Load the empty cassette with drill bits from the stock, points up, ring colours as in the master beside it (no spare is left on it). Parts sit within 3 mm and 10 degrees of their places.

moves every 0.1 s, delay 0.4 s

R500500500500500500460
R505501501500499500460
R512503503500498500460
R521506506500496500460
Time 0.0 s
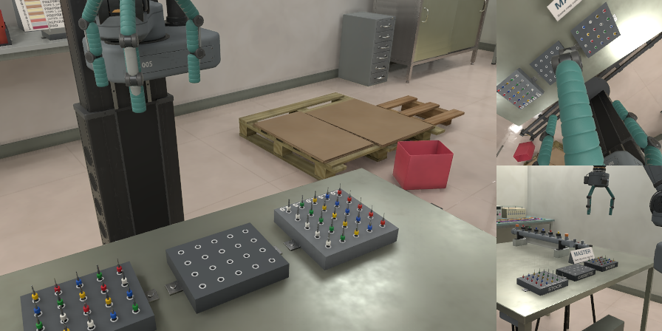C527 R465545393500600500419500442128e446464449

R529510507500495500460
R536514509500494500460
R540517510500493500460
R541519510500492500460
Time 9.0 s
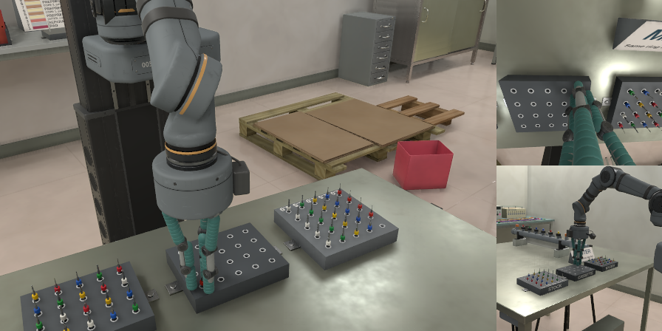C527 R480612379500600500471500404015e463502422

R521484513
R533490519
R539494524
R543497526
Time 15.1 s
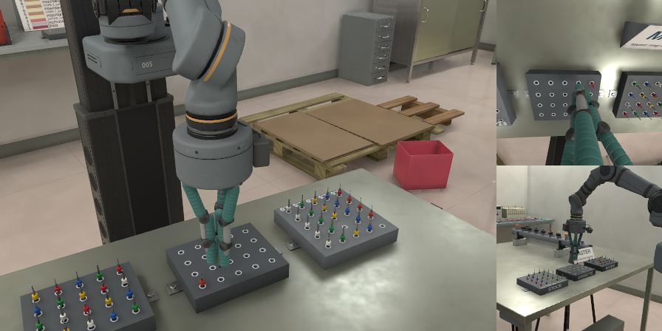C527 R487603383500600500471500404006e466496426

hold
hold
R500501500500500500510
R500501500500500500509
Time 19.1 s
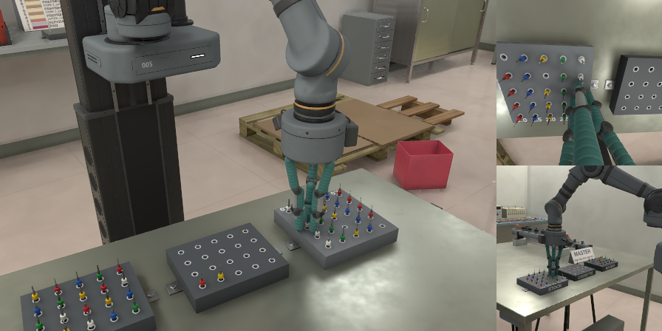C527 R524612415500600500471500404015e493495443

hold
hold
R500498500
R500493500
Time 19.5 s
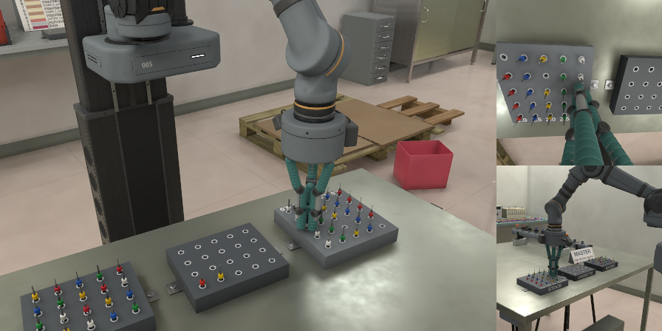C527 R524612415500600500471500404006e493495443

R500486500
R500478500
R497473498
R490476491
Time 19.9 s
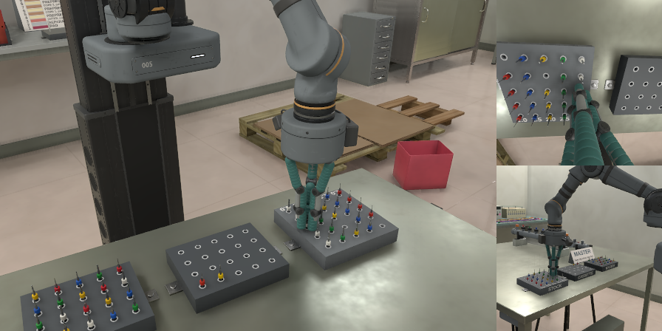C527 R524611415500600500471500404006e493495443

R481483482
R472490472
R465494465
R462498463
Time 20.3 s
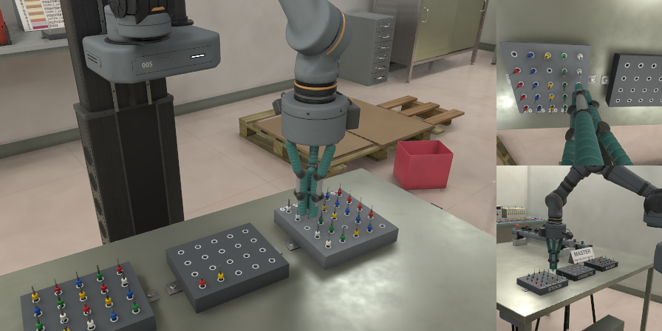C527 R523602415500600500471500404006e491489445

R462501464
R466505466
R471509471
R480514479
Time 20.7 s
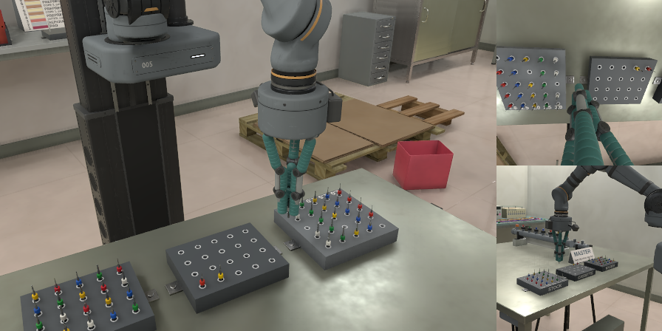C527 R512597404500600500471500404006e482487440

R487515487
R495509495
hold
hold
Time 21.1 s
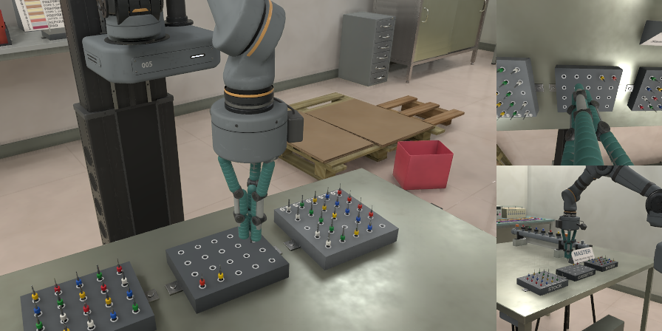C527 R499598391500600501471501404006e473492431

hold
R500510500
R499520500
R500520500
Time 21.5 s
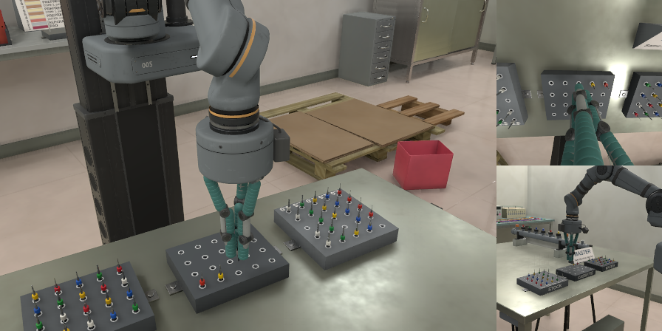C527 R494603386500600500471500404006e471495428

R500514499
R500508500
R500505500
hold
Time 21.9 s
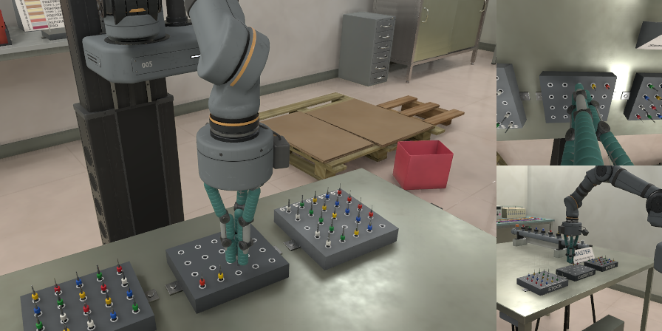C527 R494607386500600501471500404006e472497427

hold
R500500500500500500510
R500500500500500500509
hold
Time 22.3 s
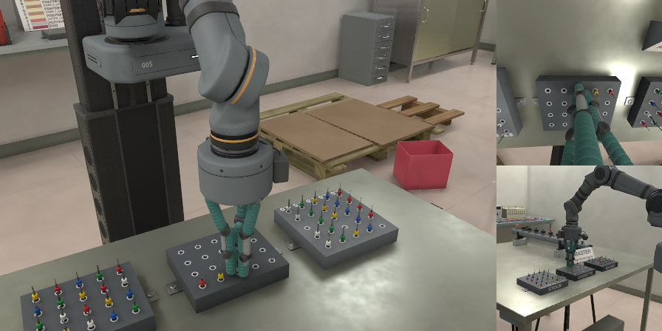C527 R494612386500600500471500404006e472500426

hold
R500499500
R500494500
R500487500
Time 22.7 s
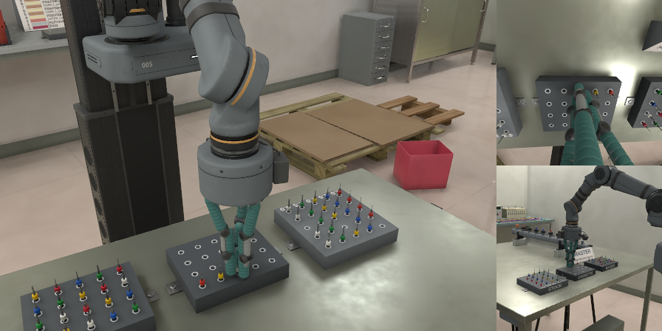C527 R494612386500600500471500404010e472500426

R500479500
R502476502
R511479507
R522484514
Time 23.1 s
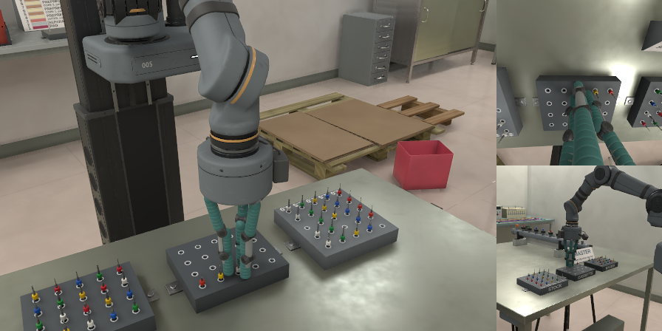C527 R494611386500600500471500404015e472499427

R533490521e518494514
R541494525e523498516
R544497527
R545499528
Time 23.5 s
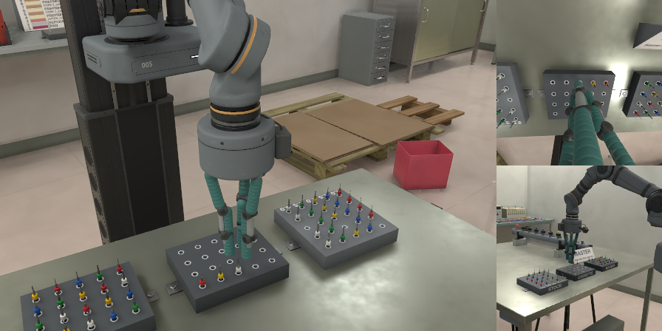C527 R495601387500600500471500404015e472493429

R545500528
R544500528
R544500527
R544500526
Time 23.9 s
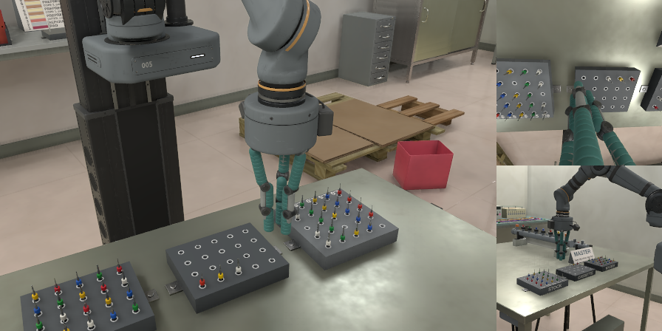C527 R509598396500600500471500404015e481492436

R539502524
R533506521
R523509514
R513513508
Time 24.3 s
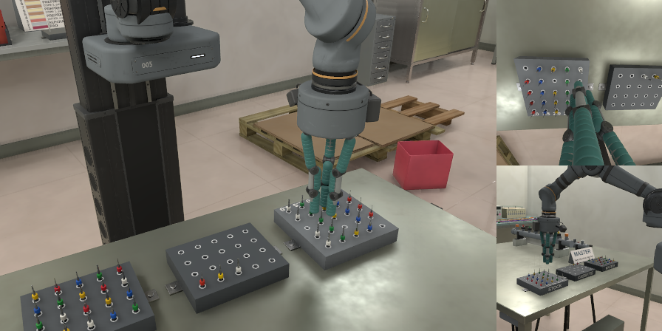C527 R531598410500600500471500404015e494494444

R505518502
R502521501
R500520500
R501515500
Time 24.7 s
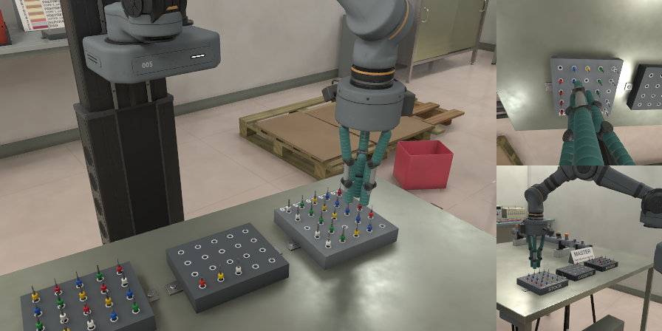C527 R545600418500600500471500404015e504498450

R500510500
R500505500
hold
R500500500
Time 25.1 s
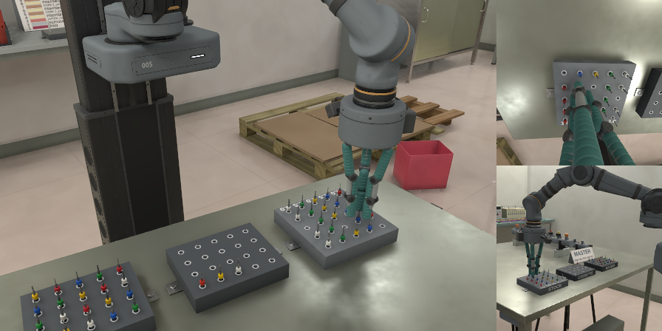C527 R547609419500600500471500404015e507504449

hold
hold
R500500500500500500485
hold
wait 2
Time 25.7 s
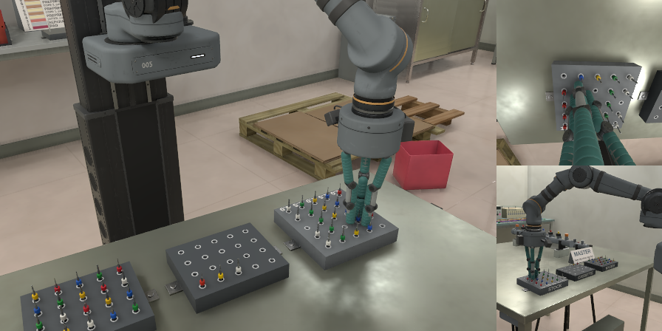C527 R547611419500600500471500404015e507505449

hold
hold
hold
hold
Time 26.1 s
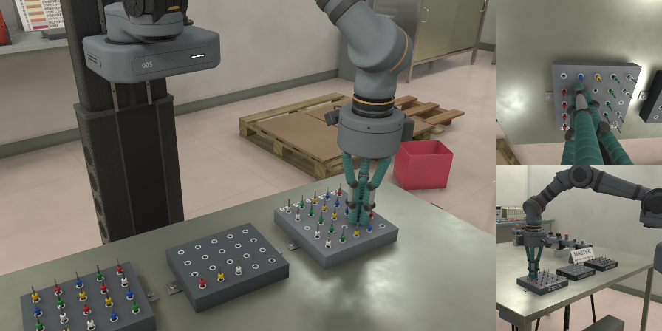C527 R547611419500600500471500404007e507505449

R500497500
R500491500
R500483500
R500475500
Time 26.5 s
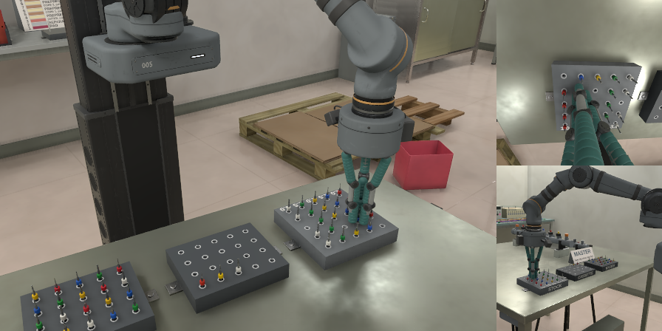C527 R547611419500600500471500404006e507505449

R494473496
R485478491
R473485483
R462491476
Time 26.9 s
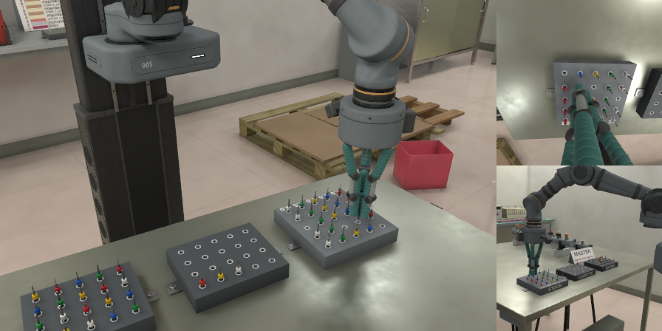C527 R547606419500600500471500404006e506503450

R455495472
R453498471
R453500470
R453501470500500501500
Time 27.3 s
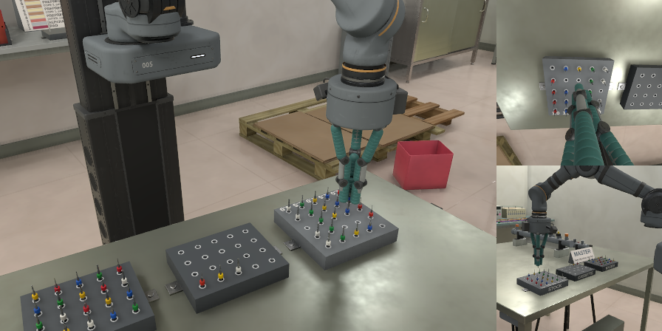C527 R539598414500600500471500404006e501495448

R455502471
R459505474
R467511480
R478516486
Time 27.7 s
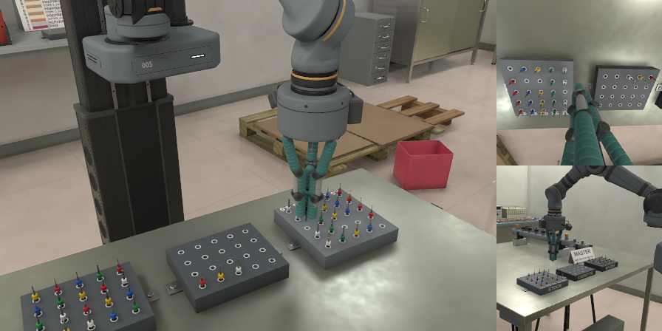C527 R521597403500600500471500404006e488491440

R488514492
hold
R499501499
hold
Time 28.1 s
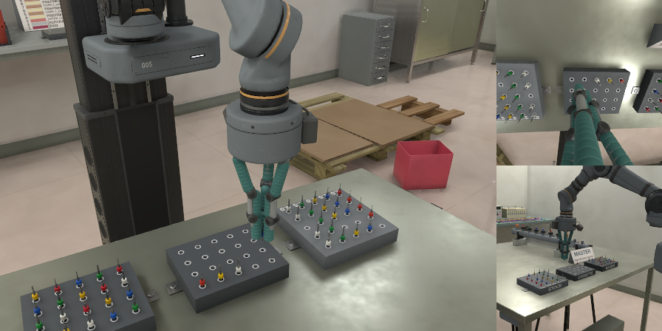C527 R502600391500600501471501404006e477492433

hold
R500510500
R500520501
R501520500
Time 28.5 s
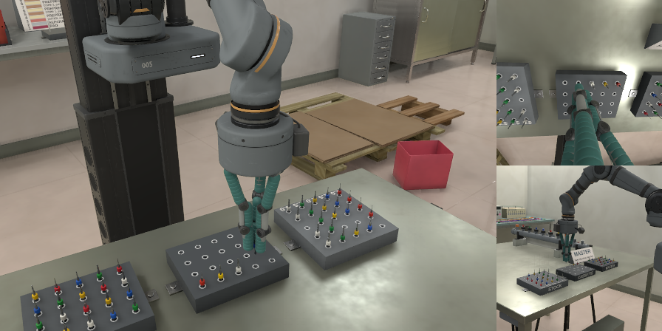C527 R500603390500600500471500404006e475495431

R501514499
R500508500
R500505500
hold
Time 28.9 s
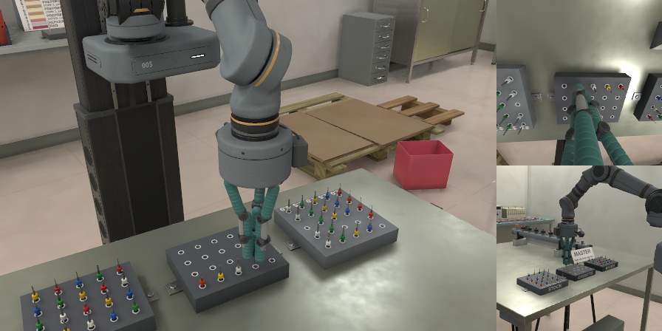C527 R500608390499600501471500404006e476497430

hold
R500501500500500500510
R500501500500500500509
hold
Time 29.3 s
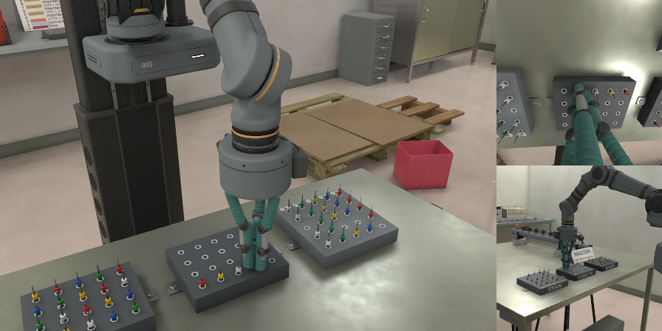C527 R500612390500600500471500404006e477500429

hold
R500498500
R500493500
R500486500
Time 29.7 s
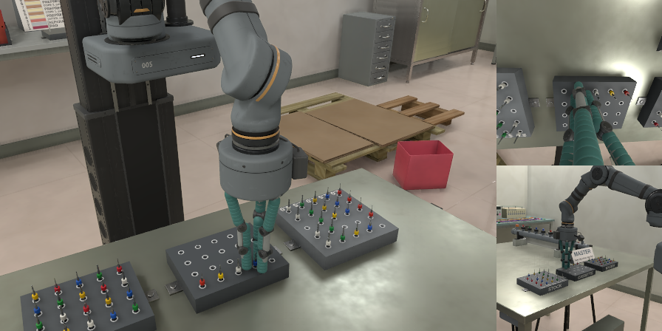C527 R500612390500600500471500404016e477500428

R500480500
R501476501
R510479507
R522484515
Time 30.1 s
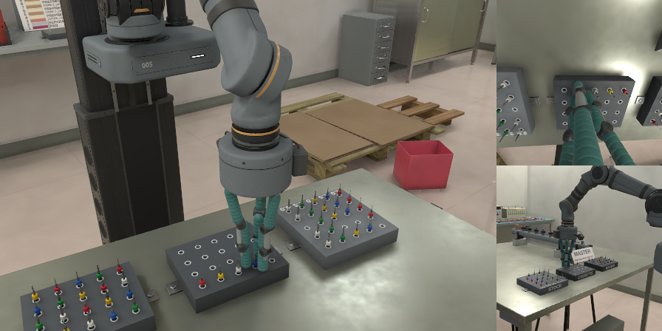C527 R500610390500600500471500404015e477499429

R534490523
R541494527
R543498530
R543499529
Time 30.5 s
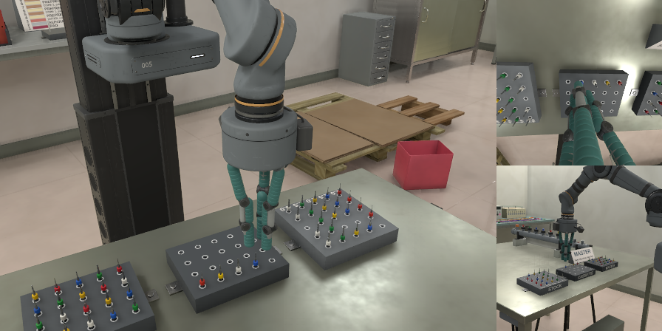C527 R503601392500600500471500404015e476494432

R539502525
R533505521
R522509515
R513513509e507510503
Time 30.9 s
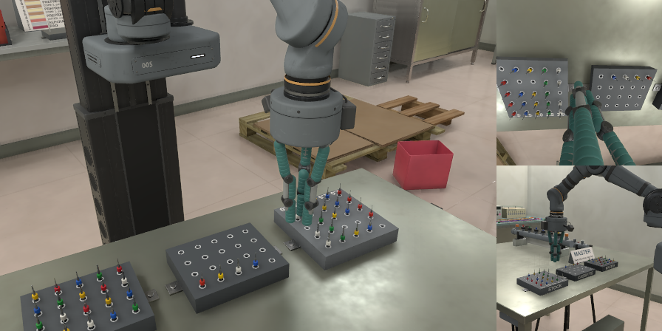C527 R520598403499600500471500404015e487492439

R506518504
R501521500
R500520499
R500516500
